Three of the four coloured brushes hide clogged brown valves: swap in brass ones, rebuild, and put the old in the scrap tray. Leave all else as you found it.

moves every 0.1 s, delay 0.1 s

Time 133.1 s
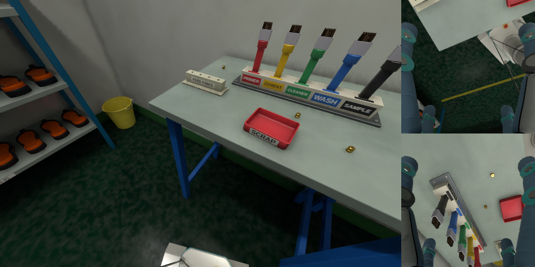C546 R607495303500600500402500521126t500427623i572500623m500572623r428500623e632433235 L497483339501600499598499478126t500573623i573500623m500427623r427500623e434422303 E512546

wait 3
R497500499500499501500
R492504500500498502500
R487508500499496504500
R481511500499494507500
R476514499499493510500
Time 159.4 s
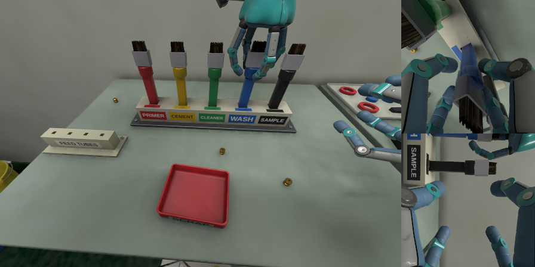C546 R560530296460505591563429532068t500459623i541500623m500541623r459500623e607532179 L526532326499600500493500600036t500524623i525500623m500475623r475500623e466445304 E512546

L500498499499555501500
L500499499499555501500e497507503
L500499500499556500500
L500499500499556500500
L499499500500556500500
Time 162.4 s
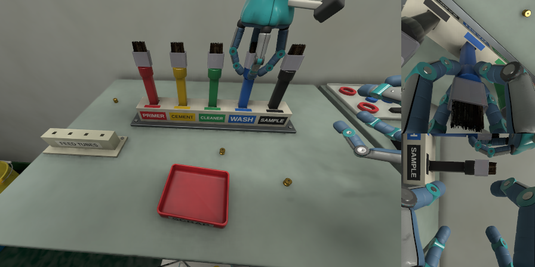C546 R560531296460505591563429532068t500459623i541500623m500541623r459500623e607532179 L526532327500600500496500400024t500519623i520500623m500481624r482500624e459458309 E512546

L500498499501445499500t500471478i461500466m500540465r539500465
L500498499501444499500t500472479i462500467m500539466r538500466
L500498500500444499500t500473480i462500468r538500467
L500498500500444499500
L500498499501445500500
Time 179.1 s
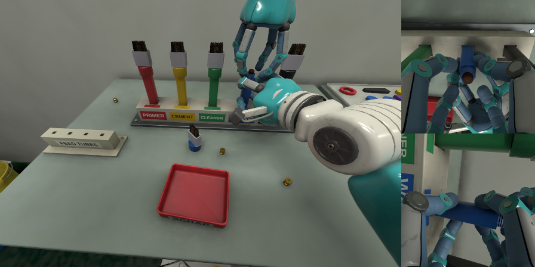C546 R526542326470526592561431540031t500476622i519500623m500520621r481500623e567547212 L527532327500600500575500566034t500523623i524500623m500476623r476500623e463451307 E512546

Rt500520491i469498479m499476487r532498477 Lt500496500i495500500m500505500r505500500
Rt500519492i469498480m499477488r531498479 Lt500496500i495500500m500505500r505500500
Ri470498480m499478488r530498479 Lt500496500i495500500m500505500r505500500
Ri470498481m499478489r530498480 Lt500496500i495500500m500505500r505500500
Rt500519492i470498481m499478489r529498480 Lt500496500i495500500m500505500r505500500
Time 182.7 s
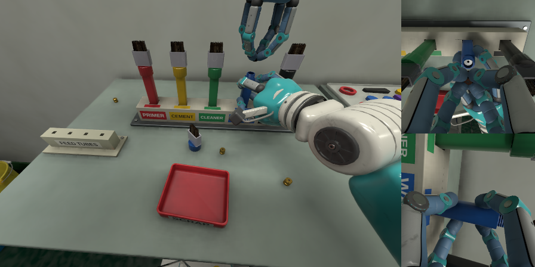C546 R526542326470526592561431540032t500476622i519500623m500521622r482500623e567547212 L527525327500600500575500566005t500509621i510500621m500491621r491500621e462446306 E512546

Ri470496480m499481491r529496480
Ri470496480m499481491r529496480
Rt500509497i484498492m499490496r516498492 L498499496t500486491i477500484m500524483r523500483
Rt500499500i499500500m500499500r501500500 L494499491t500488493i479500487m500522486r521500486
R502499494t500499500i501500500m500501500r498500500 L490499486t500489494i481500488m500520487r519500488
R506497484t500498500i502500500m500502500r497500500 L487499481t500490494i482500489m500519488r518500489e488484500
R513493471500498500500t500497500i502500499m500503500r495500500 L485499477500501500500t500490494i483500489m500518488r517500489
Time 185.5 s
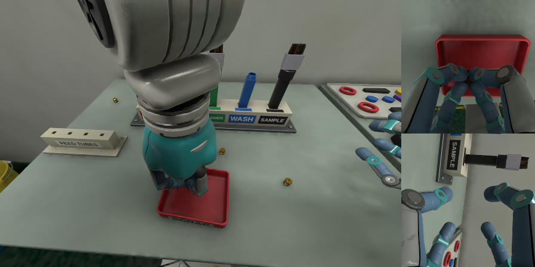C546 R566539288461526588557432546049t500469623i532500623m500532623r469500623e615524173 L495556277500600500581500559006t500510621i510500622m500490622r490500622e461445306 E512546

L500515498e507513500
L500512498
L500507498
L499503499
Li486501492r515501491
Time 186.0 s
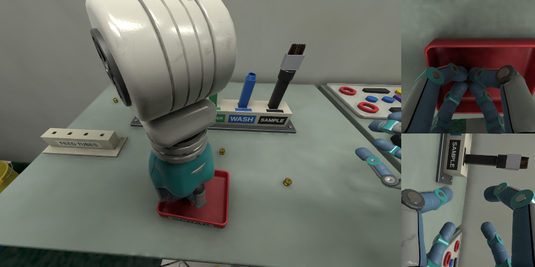C546 R566539288461526588557432546049t500469623i532500623m500532623r469500623e615524173 L494563276500600500582500558006t500510621i510500622m500490622r490500622e463451307 E512546

hold
hold
Le495507503
L500501499e485517509
Le476525513
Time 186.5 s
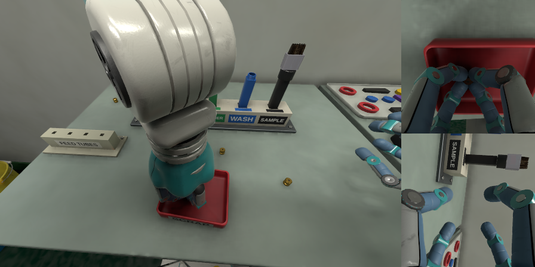C546 R566539288461526588557432546049t500469623i532500623m500532623r469500623e615524173 L494563276500600500582500558006t500510621i510500622m500490622r490500622e462452307 E512546

Le474530512
L499501499e474530510
Lt500492496i487501493m500514492r514501492e476531507
Lt500496498i494500497m500506497r506500497e481523505
L499500499t500501500i501500500m500499500r499500500
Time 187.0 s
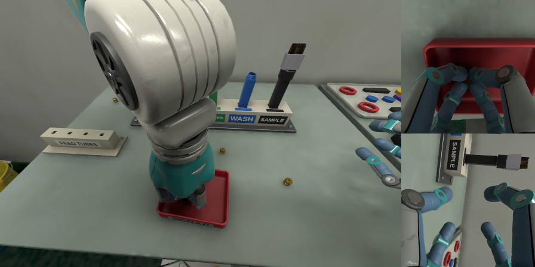C546 R566539288461526588557432546049t500469623i532500623m500532623r469500623e615524173 L494563276500600500581500558006t500510621i510500622m500490622r490500622e449466313 E512546

Lt500502500i502500500m500498500r498500500
Lt500503500i503500500m500497500r497500500
Lt500504500i503500500m500496500r496500500
Lt500509500i509500500m500492500r491500500
Lt500508501i508500501m500492501r492500501
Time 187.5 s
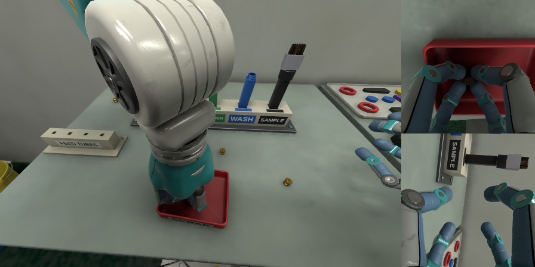C546 R566539288461526588557432546049t500469623i532500623m500532623r469500623e615524173 L494564276500600500581500558015t500515621i514500622m500487622r486500622e448469313 E512546

Li507500501m500493501r493500501
Lt500502501
Lt500501501m500497501
hold
L500497500i501500500
L503490500
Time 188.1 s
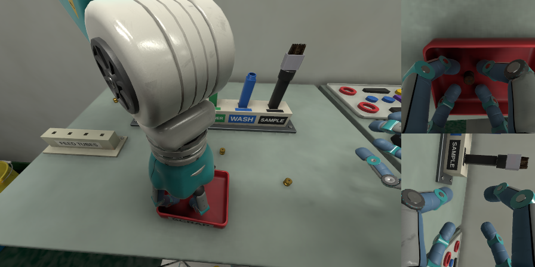C546 R566539288461526588557432546049t500469623i532500623m500532623r469500623e615524173 L494564276500600500581500558030t500522623i521500623m500478623r479500623e447469313 E512546

L508481500
L522478502
L537479504
L548485505
L552492505
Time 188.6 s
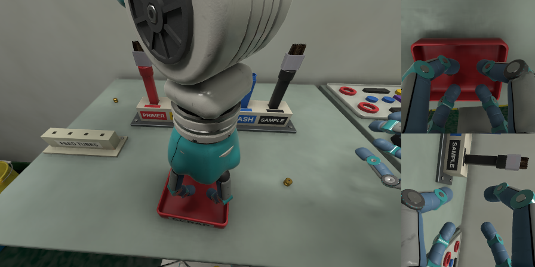C546 R566539288461526588557432546049t500469623i532500623m500532623r469500623e615524173 L504555277500600500581500558030t500522623i522500623m500478623r479500623e453463312 E512546

L553497505
L553500505
L549504505
L544508505
L532511504
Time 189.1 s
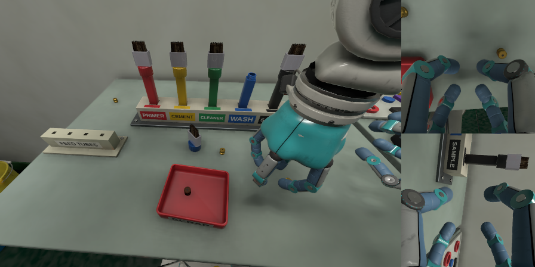C546 R566539288461526588557432546049t500469623i532500623m500532623r469500623e615524173 L532554280500600500582501558030t500522623i522500623m500478623r479500623e471469303 E512546

L519513502e511521489
L508510501e503518495
hold
hold
L500502500
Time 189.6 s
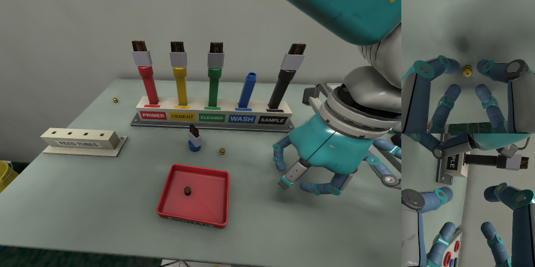C546 R566539288461526588557432546049t500469623i532500623m500532623r469500623e615524173 L542560281500600500581500558030t500522623i522500623m500478623r479500623e477477298 E512546

L500506500e498510499
L499508499e497515499
L499509499e499514498
L500507499e499510498
L500505500
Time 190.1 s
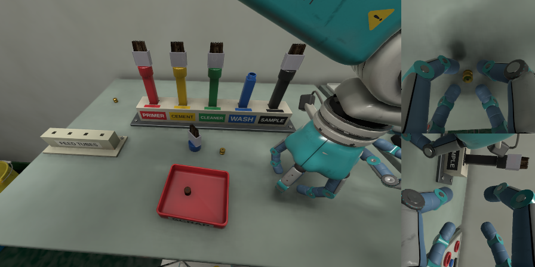C546 R566539288461526588557432546049t500469623i532500623m500532623r469500623e615524173 L541563281500600500581500558030t500522623i522500623m500478623r479500623e477482298 E512546

L499503500
L499502500
hold
Lr499500501
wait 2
L499500499t500495500i495500500m500504500r504500500
L499497499
Lt500495500m500505500r504500500
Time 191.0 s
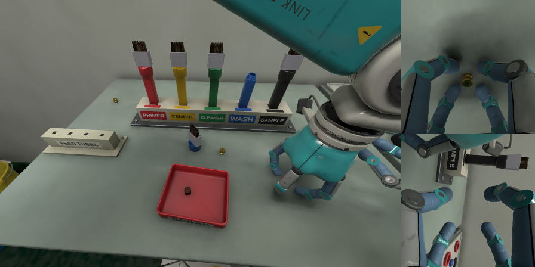C546 R566539288461526588557432546049t500469623i532500623m500532623r469500623e615524173 L542565281500600500581500558029t500521623i521500623m500479623r479500623e476483298 E512546

Lt500495500i495500500m500505500r504500500
Lt500495500i495500500m500505500r504500500
Lt500495500i495500500m500505500r504500500
Lt500495500i495500500m500505500r505500500
Lt500495500i495500500m500505500r505500500
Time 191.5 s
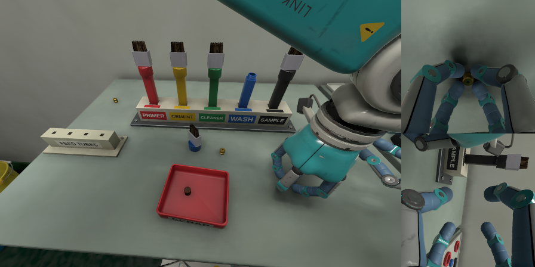C546 R566539288461526588557432546049t500469623i532500623m500532623r469500623e615524173 L541564281500600500581500558014t500513623i514500623m500485623r485500623e476483298 E512546

Lt500495500i495500500m500505500r505500500
L500498499t500500499i494500500m500501500r505500500
L500493499t500497498i496500497m500505497r504500498
L500486500t500492495i490500493m500512493r510500494
L499477501t500488494i484500490m500517490r516500490
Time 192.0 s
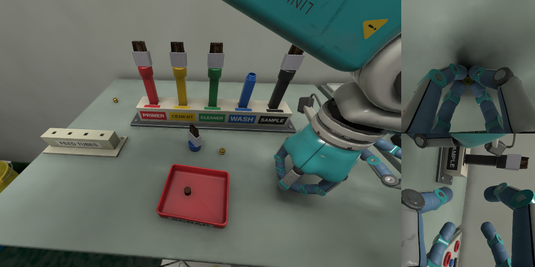C546 R566539288461526588557432546049t500469623i532500623m500532623r469500623e615524173 L541563281500600500581500558009t500511623i510500624m500488624r488500624e476482298 E512546

L499468501500499500500t500488494i484500490m500517490r516500490
L499459502
L499452505500498500500
L497450510500497500500
L495452515
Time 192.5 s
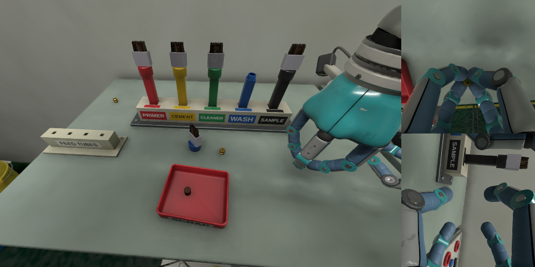C546 R566539288461526588557432546049t500469623i532500623m500532623r469500623e615524173 L541545283500600500580500560006t500509623i510500623m500489623r490500623e474471302 E512546

L492455522500498500500
L490461529500498500500
L488472536500498501500
L486482542500497501500
L485491546500497500500
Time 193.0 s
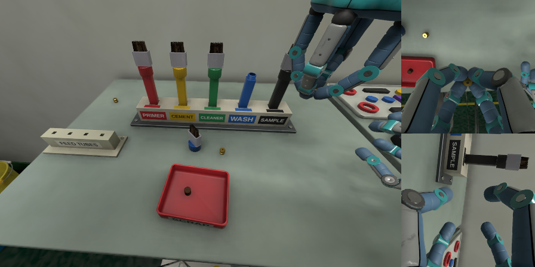C546 R566539288461526588557432546049t500469623i532500623m500532623r469500623e615524173 L536524297500600500578500563006t500509623i510500623m500489623r490500623e466459307 E512546

L485497547500498500500
L485500544500498500500
L487500539500498500500
L490501530
L493502520
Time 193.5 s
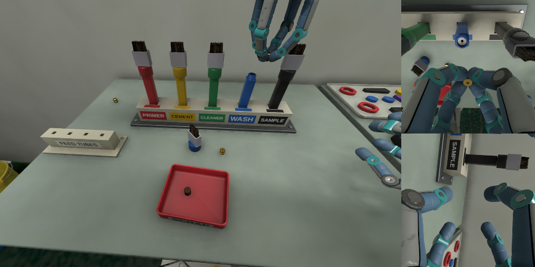C546 R566539288461526588557432546049t500469623i532500623m500532623r469500623e615524173 L528522321500600500575500566006t500509623i510500623m500489623r490500623e457459310 E512546

L496501510
hold
hold
hold
L502505499
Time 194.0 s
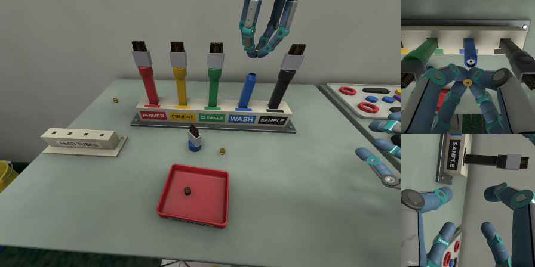C546 R566539288461526588557432546049t500469623i532500623m500532623r469500623e615524173 L526523327500600500575500566006t500509623i510500623m500489623r490500623e456460310 E512546

L503512499
L502515499
L502514498
L501511499
L500507499
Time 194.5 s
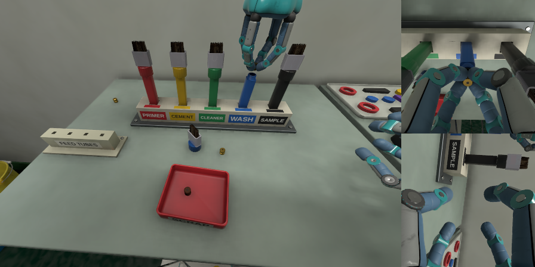C546 R566539288461526588557432546049t500469623i532500623m500532623r469500623e615524173 L528530326500600500575500566006t500509623i510500623m500489623r490500623e458464310 E512546

L500505499
L500505499
L500505500
L500506499
L500505499
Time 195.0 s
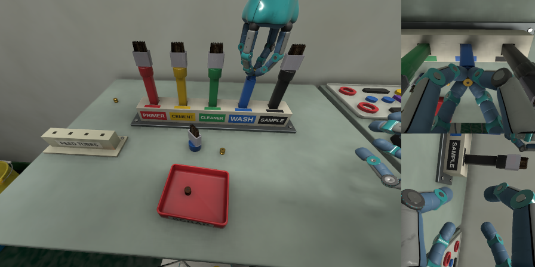C546 R566539288461526588557432546049t500469623i532500623m500532623r469500623e615524174 L528532327500600500575500567006t500509623i510500623m500490622r490500623e458465310 E512546

L500502500
hold
Lt500489493i485500491m500515492
L500502499
hold
Lt500491495i488500494m500511495r512500493
Lt500497499i496500498m500504499r504500498
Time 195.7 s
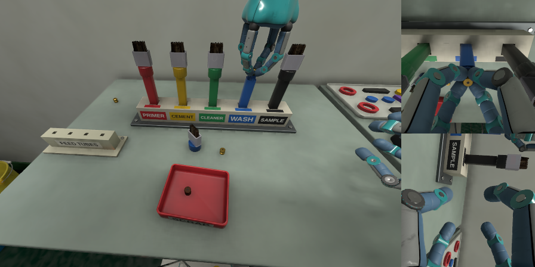C546 R566539288461526588557432546049t500469623i532500623m500532623r469500623e615524173 L528532326500600500575500566006t500509623i510500623m500490622r490500623e458465310 E512546

L500501499t500501500i501500500m500499500r499500500
Lt500502500i502500500m500498500r498500500
L500500500t500503500i503500500m500497500r497500500
Lt500504500i504500500m500495501r496500500
Lt500513500i512500500m500485501r488500500
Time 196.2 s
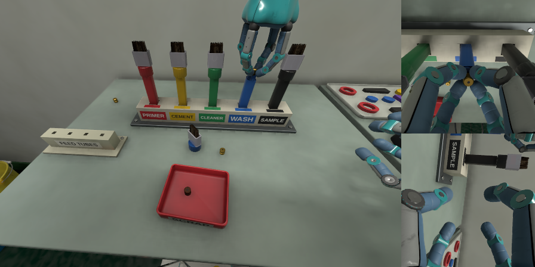C546 R566539288461526588557432546049t500469623i532500623m500532623r469500623e615524173 L528532326500600500575500566011t500512623i512500623m500488622r487500623e458465310 E512546

L499500500t500520500i519500500m500478501r481500500
L498501500t500525499i526500500m500474500r474500500
L497507501t500523499i525500500m500476500r476500500
L498513501t500515500m500485500
L499517500
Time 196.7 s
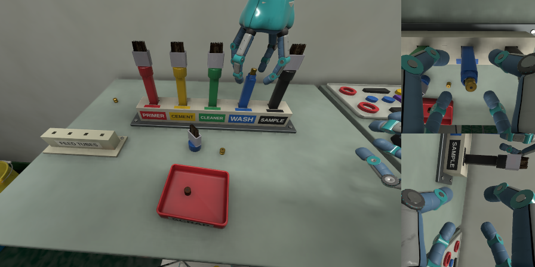C546 R566539288461526588557432546049t500469623i532500623m500532623r469500623e615524173 L527535327500600500575500566068t500541623i539500623m500459623r460500623e458466310 E512546

L499520499
L500522499t500501500
L500521500
L500519500
L500516500
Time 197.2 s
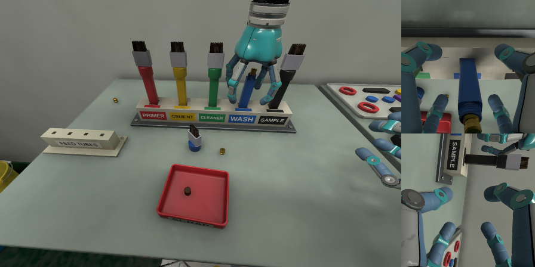C546 R566539288461526588557432546049t500469623i532500623m500532623r469500623e615524173 L527546327500600500575500566077t500546623i545500623m500455623r455500623e459473309 E512546

L499512499
L500509499
L500509499
L500510499
L500510500
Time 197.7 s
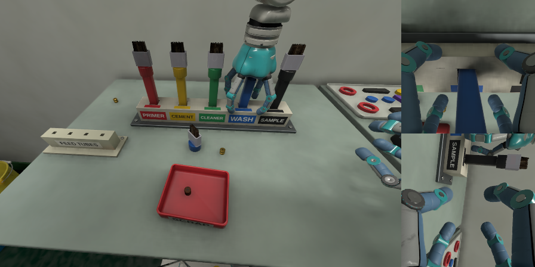C546 R566539288461526588557432546049t500469623i532500623m500532623r469500623e615524174 L527552327500600500575500567078t500546623i545500623m500455623r455500623e460477308 E512546

L499513499
L499514499
hold
L498515499
L498513499
L498502498
L499488498
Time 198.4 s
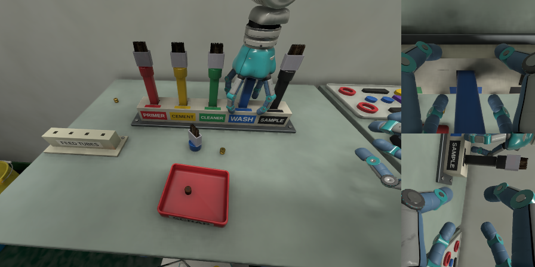C546 R566539288461526588557432546049t500469623i532500623m500532623r469500623e615524174 L527552328501600501575499566078t500546623i545500623m500455623r455500623e460478309 E512546

L500470500
L500455499
L499454498
L499459499
R500499500 L500468500
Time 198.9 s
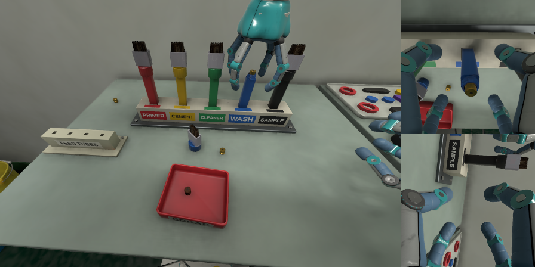C546 R566539288461526588557432546049t500469623i532500623m500532623r469500623e615524174 L527535327500600500575500566078t500546623i545500623m500455623r455500623e458468310 E512546

L500478499
L500487499
hold
hold
hold
hold
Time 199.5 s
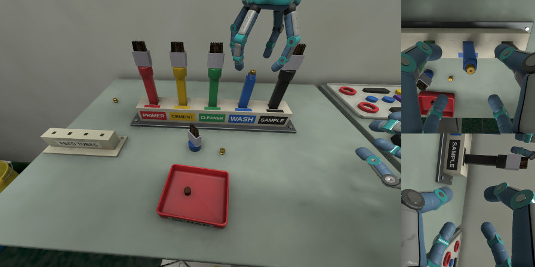C546 R566539288461526588557432546049t500469623i532500623m500532623r469500623e615524173 L527527327500600500575500566078t500546623i545500623m500455623r455500623e457462310 E512546

hold
hold
L500500499
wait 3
L499487499t500492500i492500500m500508500r509500500
L497474497500499500500t500488500i488500500m500512500r512500500
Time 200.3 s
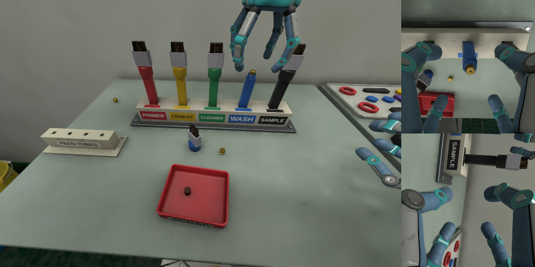C546 R566539288461526588557432546049t500469623i532500623m500532623r469500623e615524173 L527527327500600500575500566077t500546623i545500623m500455623r455500623e457462310 E512546

L490465492500494500500t500488500i488500500m500512500r512500500
L482462486500488500500t500488500i488500500m500512500r511500500
L472468478500485500500t500496499i495500499m500505499r505500499
L465480472500485500500t500497500i498500500m500503500r502500500
L462495469500485500500t500497499i496500499m500504499r503500499
